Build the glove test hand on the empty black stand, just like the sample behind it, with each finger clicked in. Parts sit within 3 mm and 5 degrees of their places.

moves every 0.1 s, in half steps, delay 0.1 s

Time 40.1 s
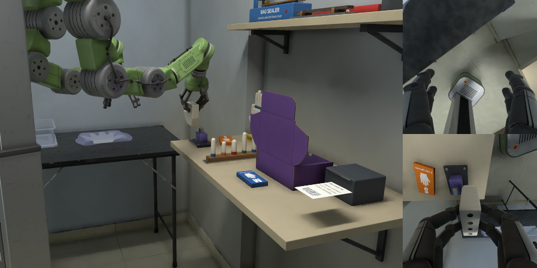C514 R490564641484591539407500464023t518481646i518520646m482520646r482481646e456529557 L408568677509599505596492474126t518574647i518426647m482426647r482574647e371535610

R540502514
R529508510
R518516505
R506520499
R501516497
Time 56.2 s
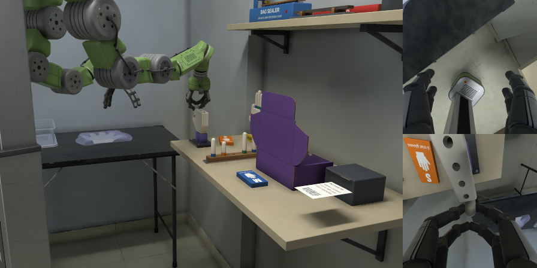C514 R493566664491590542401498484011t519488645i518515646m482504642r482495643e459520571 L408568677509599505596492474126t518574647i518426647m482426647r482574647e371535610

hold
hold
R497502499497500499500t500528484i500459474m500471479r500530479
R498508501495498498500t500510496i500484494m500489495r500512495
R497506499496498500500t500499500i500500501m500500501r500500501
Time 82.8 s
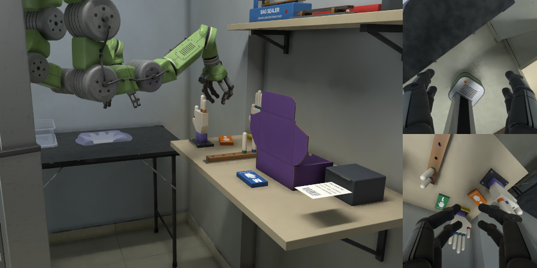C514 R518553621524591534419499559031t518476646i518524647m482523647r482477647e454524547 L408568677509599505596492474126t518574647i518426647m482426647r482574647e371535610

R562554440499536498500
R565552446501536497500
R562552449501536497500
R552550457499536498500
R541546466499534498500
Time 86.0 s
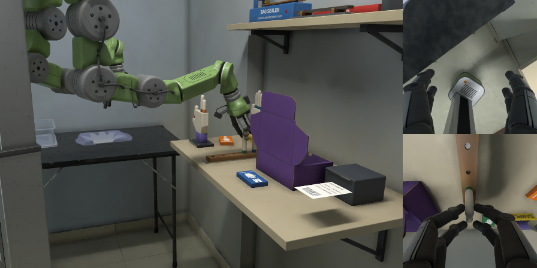C514 R542581600540590515463500593013t518485647i518514647m482512647r482488647e457535542 L408568677509599505596493474126t518574647i518426647m482426647r482574647e371535610

Ri500500499m500494500r500505500
Rm500495500r500505500
Rt500514494i500479490m500482490r500518490
Rt500528485i500461476m500465474r500535474
Rt500537477i500451462m500455459r500545459
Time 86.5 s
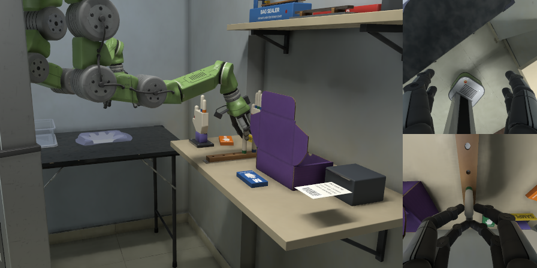C514 R542581600540590515463500593012t518484646i518513646m482506647r482494647e457535542 L408568677509599505596493474126t518574647i518426647m482426647r482574647e371535610

R497496499i500453463r500544461
R497480499t500533480i500456467m500459465r500541466
R497462499t500527485i500461475m500465474r500535475
R492458506501492502500t500521489i500469482m500472481r500528482
R481462516501482502500t500516493i500475488m500478488r500521488
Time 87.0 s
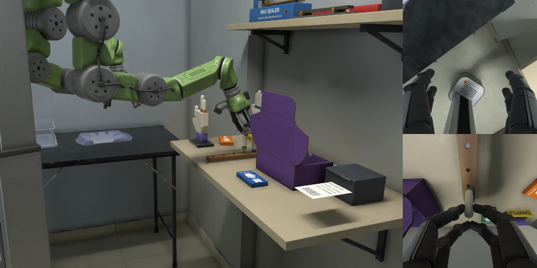C514 R542576600540590516463500593009t518486646i518511646m482505645r482495645e457533542 L408568677509599505596493474126t518574647i518426647m482426647r482574647e371535610

R464458522500476500500
R447452524500470500500m500478487
R433452526500466500500t500519491i500472485m500475485r500524485
R425452528500464500500t500523488i500468481m500471480r500529481
R420452533501464502500t500526486i500463477m500466476r500533477
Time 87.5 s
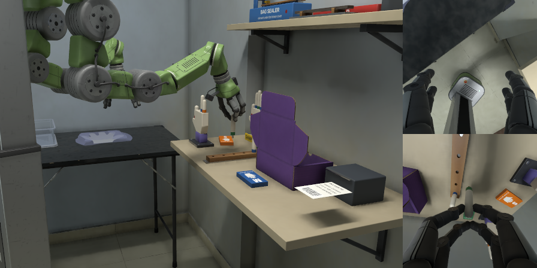C514 R529564607535590526439500579010t518486646i518512646m482505646r482495645e453531541 L408568677509599505596493474126t518574647i518426647m482426647r482574647e371535610

R421454534501466502500t500529483i500459472m500463471r500537472
R422456541501466502500t500532480i500456467m500460466r500540467
R423458547500466500500t500535477i500453462m500457461r500543462
R425460552500466500500m500457462
R430462557501464502500
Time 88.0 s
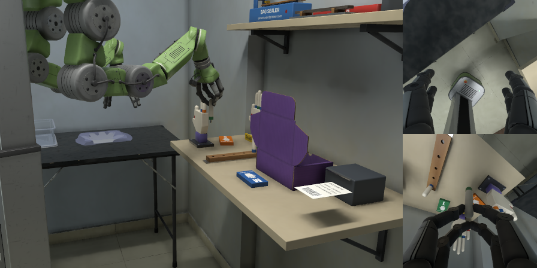C514 R507552619525590536417500556009t518487645i518511646m482504645r482495645e447527542 L408568677509599505596493474126t518574647i518426647m482426647r482574647e371535610

R435462563501464502500t500532480i500455466m500459466r500541466
R444466568499466503500t500529483i500458471m500463471r500537471
R457472572501466502500t500523488i500465479m500469479r500531479
R470476575500464500500t500518492i500473485m500476486r500524486
R489482572500466500500t500522489i500468481m500472481r500529481
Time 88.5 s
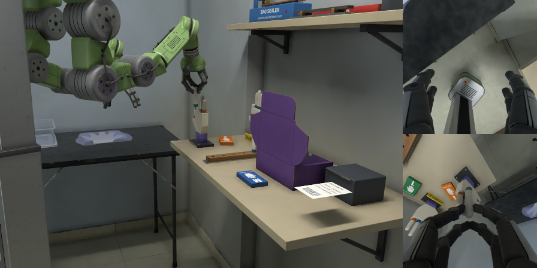C514 R492543639511590542403500526009t518486645i518511646m482505645r482495645e448520552 L408568677509599505596493474126t518574647i518426647m482426647r482574647e371535610

R507488564503472501500t500525487i500463477m500467477r500533477
R516498546503480501500t500529483i500460472m500463471r500537472
R520504526502486499500t500532480i500456467m500460467r500540467
R513504509t500535477i500453462m500457461r500543462
Rt500533480i500455466m500459466r500541466
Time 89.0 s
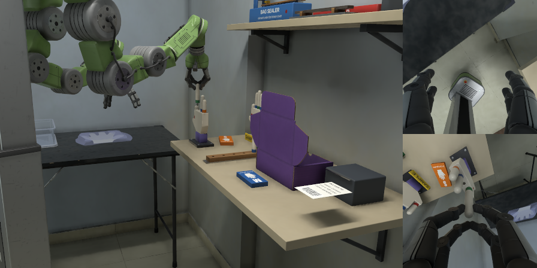C514 R494542653501590543400499504009t518486645i518511646m482504645r482495645e455513564 L408568677509599505596492474126t518574647i518426647m482426647r482574647e371535610

Rt500527485i500461474m500465474r500535474
Rt500521490i500468482m500472482r500528482
Rt500516493i500475487m500479488r500521488
hold
Rm500478487
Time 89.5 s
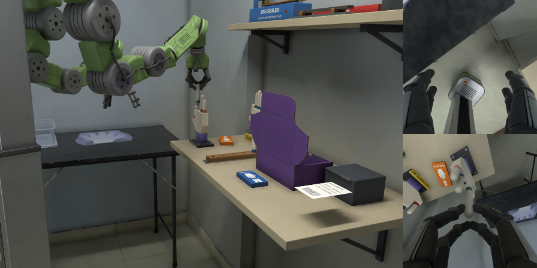C514 R494542652502590543400500505010t518486646i518511646m482505645r482495645e455514564 L408568677509599505596492474126t518574647i518426647m482426647r482574647e371535610

hold
hold
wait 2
R509506496
R517514494502500499500
R513520494
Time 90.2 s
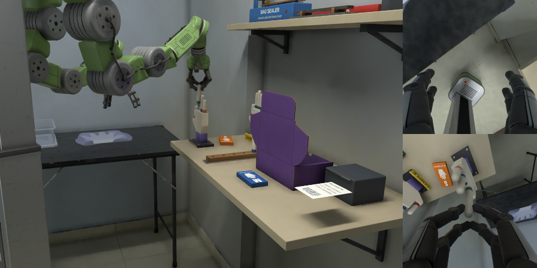C514 R496544652502590544400500505010t518485646i518511646m482505645r482495645e456514564 L408568677509599505596492474126t518574647i518426647m482426647r482574647e371535610

R506522495
R501520497
R498516496
R498510496
hold
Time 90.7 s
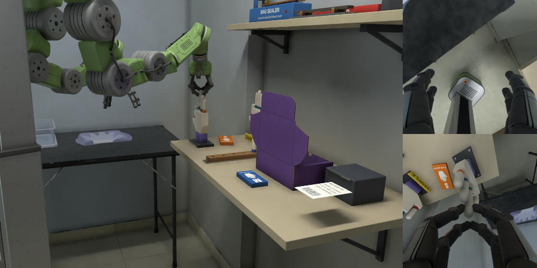C514 R497549652502590544400500505010t518485646i518511646m482505645r482495645e456517563 L408568677509599505596492474126t518574647i518426647m482426647r482574647e371535610

hold
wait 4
R498496496
hold
hold
hold
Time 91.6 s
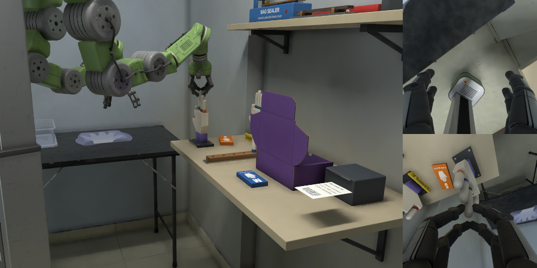C514 R497549652502590544400500505010t518485646i518511646m482505645r482495645e456517563 L408568677509599505596492474126t518574647i518426647m482426647r482574647e371535610

R500510496
R500520496
R501524497
R498532496t500521490i500470483m500473483r500527483
R500540496t500525487i500466480m500469479r500531479
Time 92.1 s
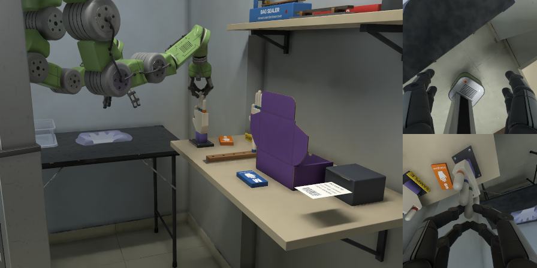C514 R497551652503589545400501505009t518486646i518511646m482505645r482495645e456519562 L408568677509599505596492474126t518574647i518426647m482426647r482574647e371535610

R501548497t500528485i500462475m500465474r500535475
R501546497t501531482i500458471m500461470r500538470
R500542496t501533479i500455466m500458464r500542465
R499528498t501534478i500454464m500457462r500543463
R499510498t501534478
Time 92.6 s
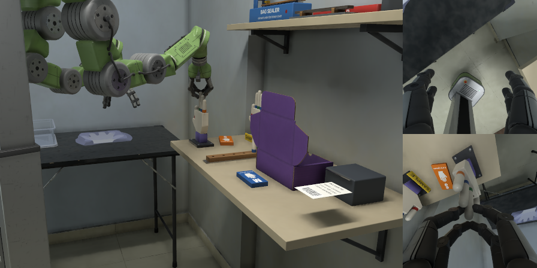C514 R497551652503589545400501505008t518487645i518511645m482504645r482495645e456519562 L407568677509599505596492474126t518574647i518426647m482426647r482574647e371535610

R498496496
R498484496
R498482496
R497484495
hold
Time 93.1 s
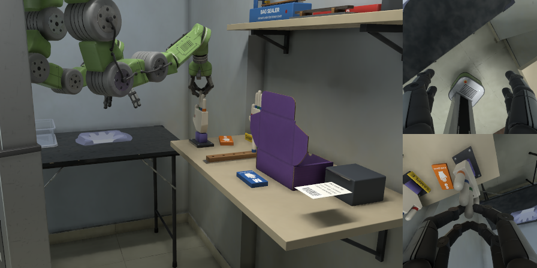C514 R497549652502590544400500505008t519487645i518511645m482504645r482496645e456518563 L408568677509599505596493474126t518574647i518426647m482426647r482574647e371535610

hold
hold
hold
hold
hold
